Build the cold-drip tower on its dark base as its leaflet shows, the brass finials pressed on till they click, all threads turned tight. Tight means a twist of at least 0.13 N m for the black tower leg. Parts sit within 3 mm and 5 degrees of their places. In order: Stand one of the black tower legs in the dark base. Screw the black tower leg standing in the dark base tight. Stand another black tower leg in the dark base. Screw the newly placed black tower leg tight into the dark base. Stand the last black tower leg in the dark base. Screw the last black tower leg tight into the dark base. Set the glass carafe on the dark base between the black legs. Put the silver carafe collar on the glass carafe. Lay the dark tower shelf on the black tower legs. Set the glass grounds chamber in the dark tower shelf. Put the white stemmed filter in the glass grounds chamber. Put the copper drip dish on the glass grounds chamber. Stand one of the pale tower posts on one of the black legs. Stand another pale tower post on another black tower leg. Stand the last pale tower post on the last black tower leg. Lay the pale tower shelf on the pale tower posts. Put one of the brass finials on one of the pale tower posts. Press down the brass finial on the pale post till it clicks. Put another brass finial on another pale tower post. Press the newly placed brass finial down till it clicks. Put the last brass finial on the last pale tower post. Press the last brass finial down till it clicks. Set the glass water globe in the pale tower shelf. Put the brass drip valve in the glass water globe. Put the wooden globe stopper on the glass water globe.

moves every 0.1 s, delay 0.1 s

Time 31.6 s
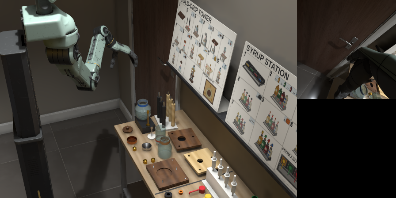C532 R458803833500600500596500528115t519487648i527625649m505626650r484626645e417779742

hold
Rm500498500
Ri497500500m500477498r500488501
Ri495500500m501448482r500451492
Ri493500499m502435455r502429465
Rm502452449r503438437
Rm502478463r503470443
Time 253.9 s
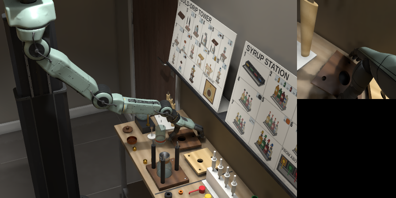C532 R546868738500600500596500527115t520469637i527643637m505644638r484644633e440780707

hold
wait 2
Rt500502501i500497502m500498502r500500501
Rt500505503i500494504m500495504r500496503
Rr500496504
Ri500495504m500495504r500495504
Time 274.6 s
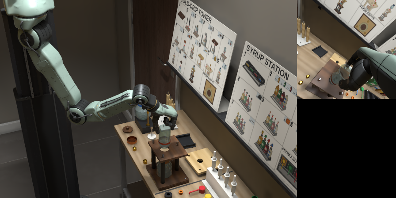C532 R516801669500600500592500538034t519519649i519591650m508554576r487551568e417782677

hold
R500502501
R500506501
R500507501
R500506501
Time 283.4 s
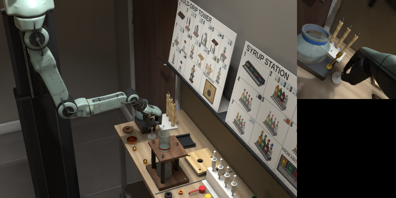C532 R501855750500600500592500538002t520540649i522570651m508552590r487548579e396790700

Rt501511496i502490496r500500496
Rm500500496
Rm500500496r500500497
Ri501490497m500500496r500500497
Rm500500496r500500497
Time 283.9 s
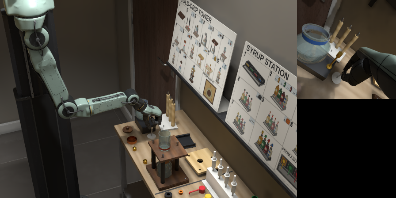C532 R501855750500600500592500538000t520541648i522569650m508553584r487548575e396790700

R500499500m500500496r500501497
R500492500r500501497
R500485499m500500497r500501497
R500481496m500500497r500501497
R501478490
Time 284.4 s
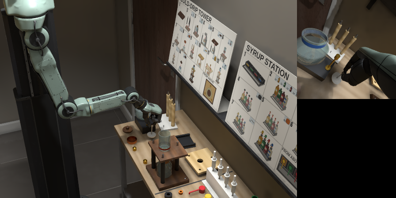C532 R501851749500600500593500538001t520541648i522569650m508553579r487549570e396790700

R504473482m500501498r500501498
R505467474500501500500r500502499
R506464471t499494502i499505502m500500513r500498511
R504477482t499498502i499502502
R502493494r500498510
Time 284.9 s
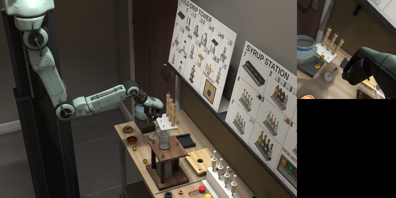C532 R503834738501600500593499537000t520545647i522565649m508552583r487549573e395790697

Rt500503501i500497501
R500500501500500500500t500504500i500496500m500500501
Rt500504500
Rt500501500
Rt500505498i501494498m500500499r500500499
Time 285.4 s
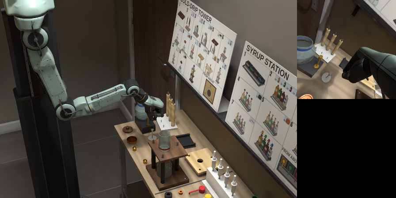C532 R503834737501600500593499537000t519547649i522563651m508553590r487548579e395790697

R500501501t501504499i501495499m500500497r500500498
R499506506t500500499i500501500m500500498
R498513511t500493500i498513501m500499500r500500501
R497519516t500487500i498517501m500500502
R497521518500500501500t500487500i498516499
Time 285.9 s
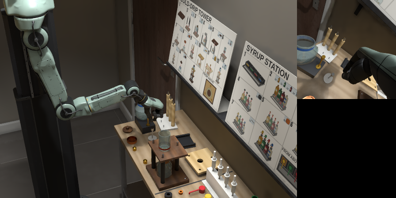C532 R503838741501600500593499537000t519543648i522567651m508552588r487548578e395790698

R497518513i499509499
R498514507
hold
hold
R500500499
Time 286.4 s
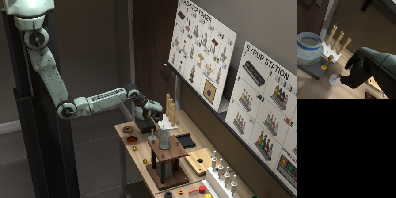C532 R502845746499600500593500537014t519533648i520579650m508553590r487549579e395790699

hold
hold
hold
hold
R500506500
R500513501
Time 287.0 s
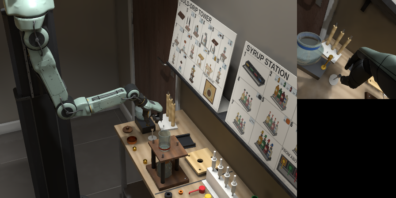C532 R502846746500600500593500537015t519532648i520579650m508553590r487549579e395790699

R500517501
R500518500
R499515500
R499511500
R499506500
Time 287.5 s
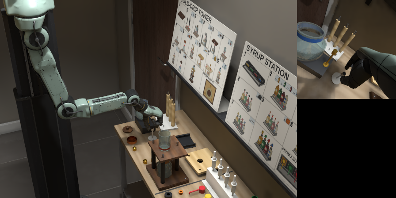C532 R502854746499600500593500537015t519532648i520579650m508553590r487549579e396790699

hold
hold
Rt500503500i500498500
Rt500504500i500496500
Rt500504500
Rt500504500i500496500
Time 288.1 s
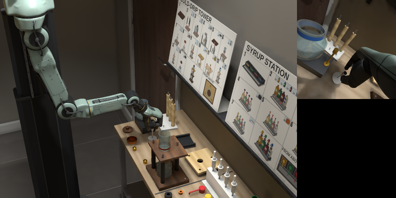C532 R502855746500600500593500537011t520535648i521577650m508553590r487549579e396790699

Ri501496500
Rt500503500i501496500
Rt500503500i501496500
Rt500503500i500496500
Rt500504500i500496500
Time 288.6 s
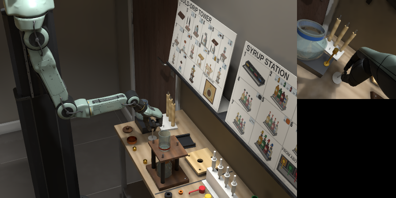C532 R502855746500600500593500537004t520539648i522571650m508553590r487549579e396790699

Rt500499500i499500500
Rt500503499i500497499m500500499
Rt500507498i501493498m500500496r500500497
Rt501510497i502491497r500500496
Rm500500496
Rt501510497i501491497m500500496r500500497
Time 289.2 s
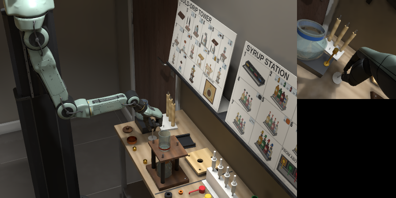C532 R502855746500600500593500537001t519541648i522569650m508553586r487549577e396790699

Rm500500496r500500497
Rm500500496r500500497
Rm500500496r500501497
Rr500501497
R500495499m500500497r500501497
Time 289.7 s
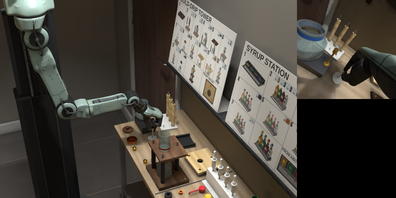C532 R502855746500600500593500537001t519541648i522569650m508553581r487549572e396790699

R500487499m500500497r500501497
R501481497
R502478492
R503473484m500501499r500502498
R504466475
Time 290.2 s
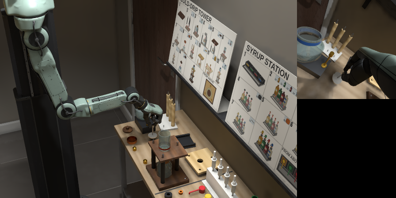C532 R502848744500600500593500537001t519541648i522569650m508553577r487550569e395790699

R505461470
R505458469
R505456469
R505455469
R505456469
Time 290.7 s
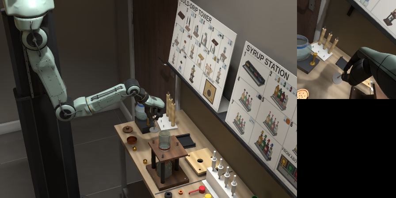C532 R504826728500600501593499537001t519541648i522569650m508554576r487552567e396790696

R505456469
R506456468
R506456467
R506458467
R507459464
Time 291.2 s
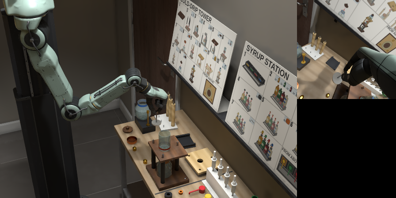C532 R507802711500600501593499537001t519541648i522569650m508554576r487552567e406788692

R508463461
R509467458
R510474454
R511483451
R510492454
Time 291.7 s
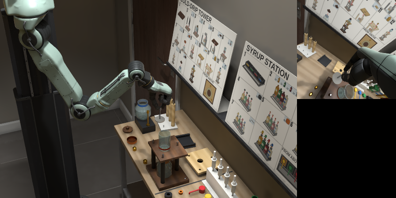C532 R511784689500600501593500537001t519541648i522569650m508554576r487552567e420781684

R509501461
R507506472
R504508483
R502507491
R501503497499500499500
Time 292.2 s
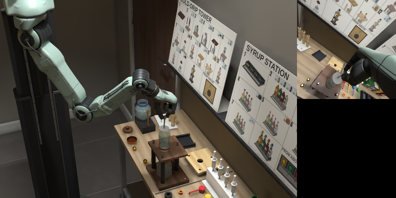C532 R516784670499600501593500537001t519541648i522569650m508554576r487552567e425778675

R500500500
hold
hold
hold
hold
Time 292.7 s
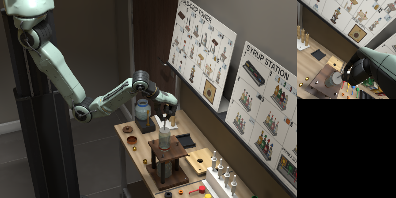C532 R516785669500600500593500537001t519541648i522569650m508554576r487552567e424778675

hold
R500503501
R500507502
R500508502
R500507501
R500508500
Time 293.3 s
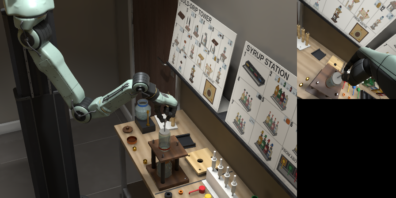C532 R516788670500600500593500537001t519541648i522569650m508554576r487552567e423779676

R500509499
R499513499
R499518500
R499520500
R500519500
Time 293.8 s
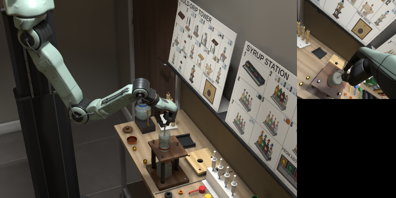C532 R516795670500600500593500538001t519541648i522569650m508554576r487552567e420781677

R500520499
R499520499
R499516500
R500512500
R500506500
